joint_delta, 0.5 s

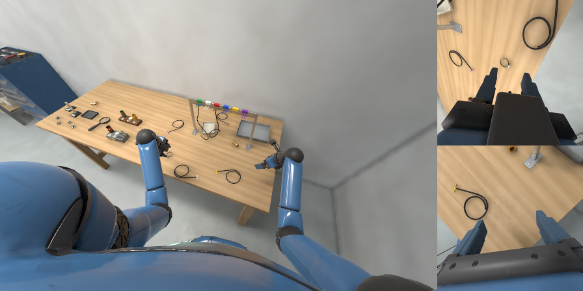R joints 1 14 97 22 -91 137, 586 -141 163, 32 36 -87, 72 -69 -2, 94. L joints 28 12 109 7 -102 -120, 516 415 202, 36 5 -93, -93 8 -35, 47. Torso joints 778. Base. Head 12 52. Camera 104 16 877, 60 13 -79, 22 -98 0

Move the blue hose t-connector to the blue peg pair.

R500500499500500500500 L431624404532514884500
